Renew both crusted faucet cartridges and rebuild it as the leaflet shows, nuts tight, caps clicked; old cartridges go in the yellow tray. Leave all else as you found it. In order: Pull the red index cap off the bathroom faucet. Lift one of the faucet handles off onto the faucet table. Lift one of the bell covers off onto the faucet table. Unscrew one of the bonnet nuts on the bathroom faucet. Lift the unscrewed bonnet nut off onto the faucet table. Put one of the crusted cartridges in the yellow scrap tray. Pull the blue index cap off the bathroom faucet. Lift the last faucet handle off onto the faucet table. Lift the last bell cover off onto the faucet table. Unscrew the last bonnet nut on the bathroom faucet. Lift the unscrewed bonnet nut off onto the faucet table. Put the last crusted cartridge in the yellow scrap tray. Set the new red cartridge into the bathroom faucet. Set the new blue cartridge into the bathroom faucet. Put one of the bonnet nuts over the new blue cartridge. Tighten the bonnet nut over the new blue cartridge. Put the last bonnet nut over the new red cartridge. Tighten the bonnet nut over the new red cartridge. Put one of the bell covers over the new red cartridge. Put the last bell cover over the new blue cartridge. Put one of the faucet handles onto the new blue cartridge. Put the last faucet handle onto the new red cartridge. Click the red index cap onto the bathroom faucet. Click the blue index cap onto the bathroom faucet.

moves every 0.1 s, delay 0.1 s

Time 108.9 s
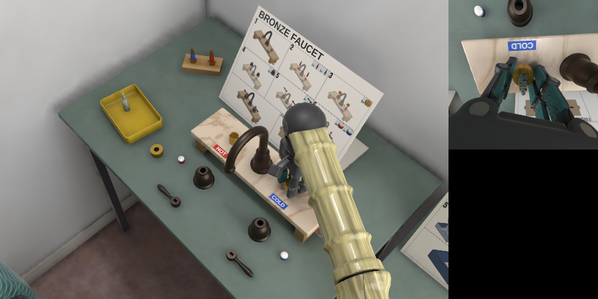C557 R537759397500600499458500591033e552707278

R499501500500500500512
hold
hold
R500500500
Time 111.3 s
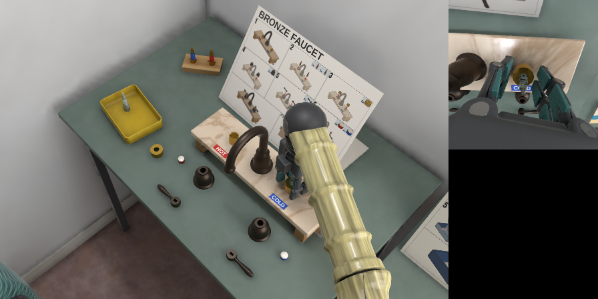C557 R537759397499600499540500408045e552706278

R499500500500549499500
R499500500500548500500e500500501
R500501500500531500500
R500502500500511500500
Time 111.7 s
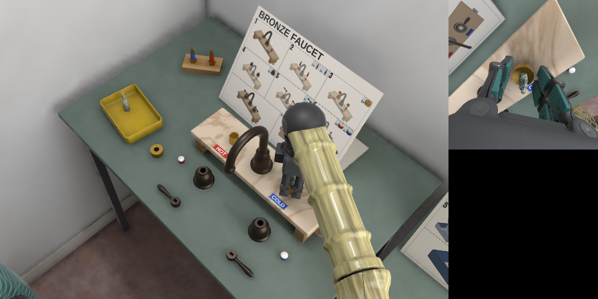C557 R537759397500600499469499405045e552706278

hold
hold
R499500500500500500460
R499500500500500500460
R500500500500500500460
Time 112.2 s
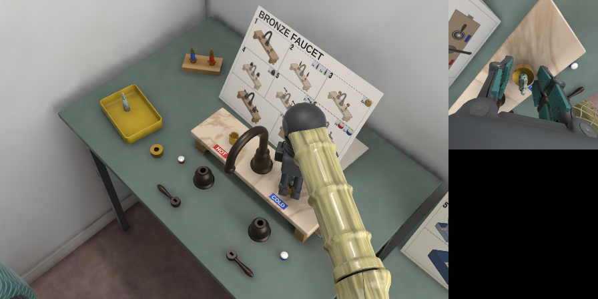C557 R537759397500600499467499406045e552706278

R499500500500500500466
R499500500500498500500
R499500500500481500500
R499500500500461500500
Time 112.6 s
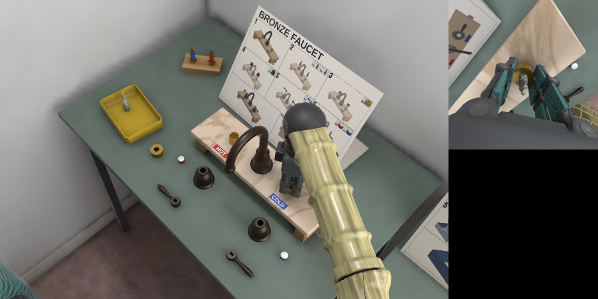C557 R537759397499600499468499405032e552706278

R499500500500452500500
R499500500500450500500
R499500500500450500500
R499499500500450500500e501504499
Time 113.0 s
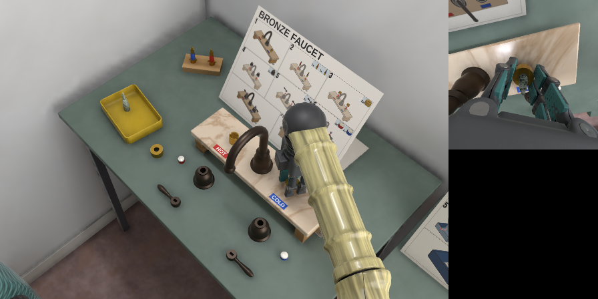C557 R537759397500600499542500409032e552705278

R499499500500450500500
R499499500500450500500
R499499500500450500500
R499499500500450500500
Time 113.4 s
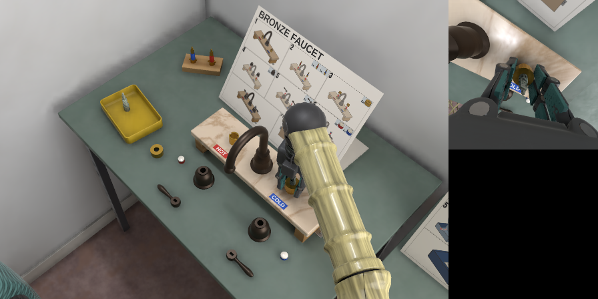C557 R537759397500600499589500454032e552706278

R499499500500451500500
R499499500500451500500
R499499500500450500500
R499499500500450500500
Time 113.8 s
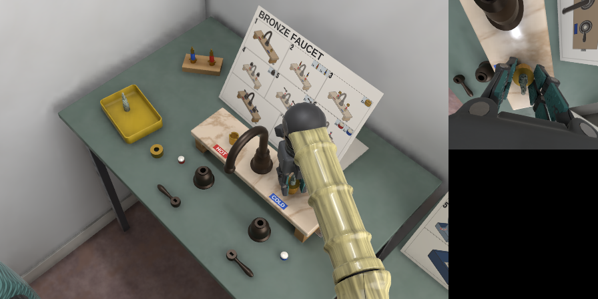C557 R537759397500600500593500536032e552706278

R499498500500450500500e500502501
R499498500500450500500
R499498500500450500500
R499498500499450500500
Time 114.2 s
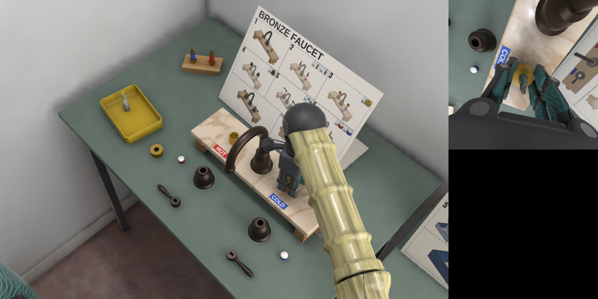C557 R537759397500600500543500590032e552707278

R499498500500450500500
R499499500500450500500
R500501500500456500500
R500501500500475500500
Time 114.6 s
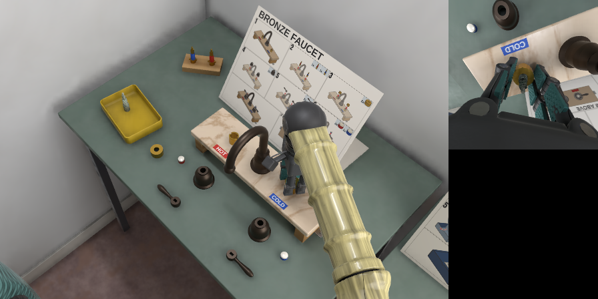C557 R537758397500600499470500595032e552707278

hold
hold
R499493500e500500502
R499483500e500499502
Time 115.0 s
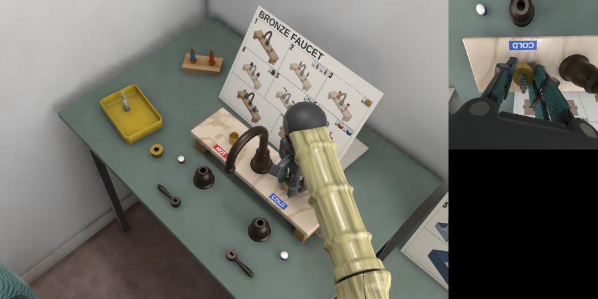C557 R537758397500600499457500590032e552707278

R499471500
R499461500
R499460499
R499466497499502500500
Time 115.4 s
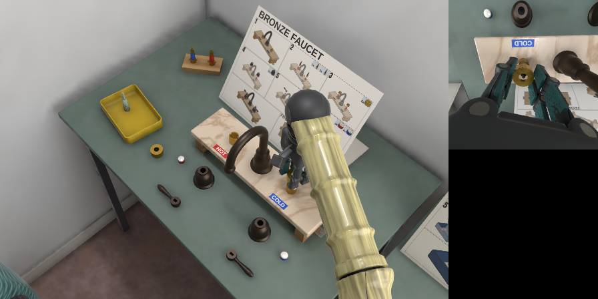C557 R537744397499600500457500590032e551703279

R500483488499509500500
R502500478500517500500
R505514466500525500500
R506521458500531500500
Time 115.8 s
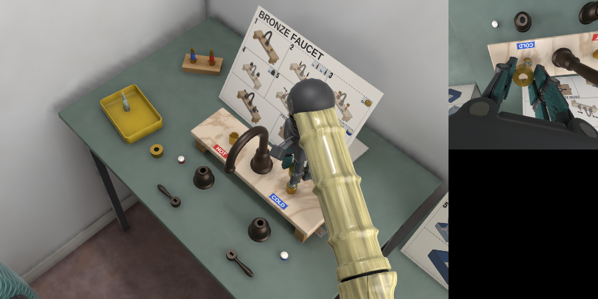C557 R538738390500600500475500597032e551710271

R506526455499533500500
R505529455499534500500
R505531456499534500500
R505531456499533500500
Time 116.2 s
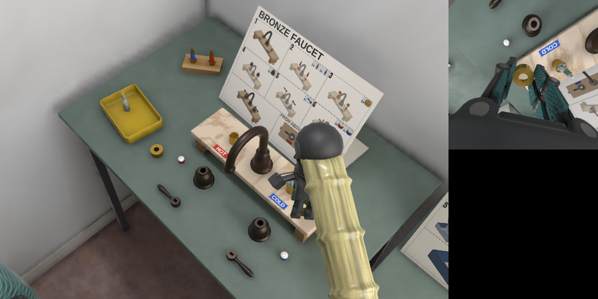C557 R541750371500600500524500597032e548734255

R505532459499531500500
R504535463499528500500
R503541471499522500500
R502545480499515500500
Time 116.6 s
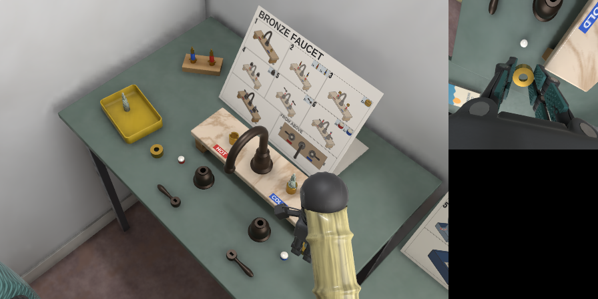C557 R543762355499600500560500580032e542751244

R501539488499509500500e488510480
R500529493499506499500e493497483
R499519496e497492489
R499511499e499493493
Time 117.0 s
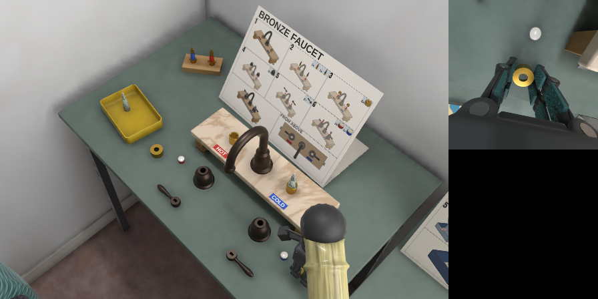C557 R544779349499600499573501569032e536758235

R499505500e500496497
hold
hold
hold
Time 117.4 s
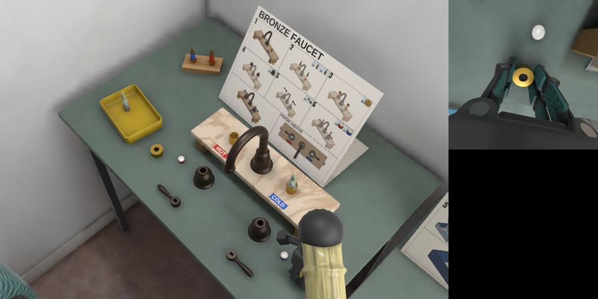C557 R543781348500600499573501568032e536756233

hold
R499501501500500500515
hold
hold
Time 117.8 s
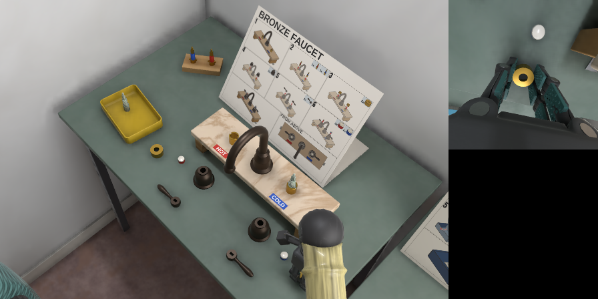C557 R543781348500600499573501568040e536756233

hold
R500499500
R500492500e502492499
R499482501500501500500e505483501
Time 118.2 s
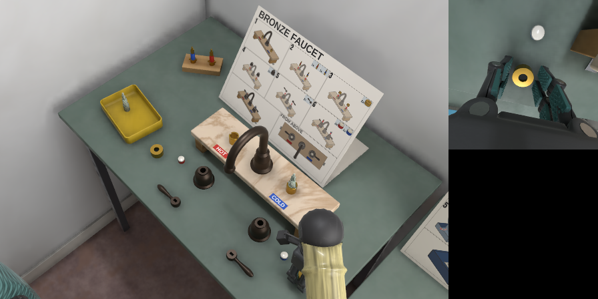C557 R543781348500600499573501568047e536756233

R498470506500506500500
R497462512500511500500
R496459520500517500500
R495461526500524500500
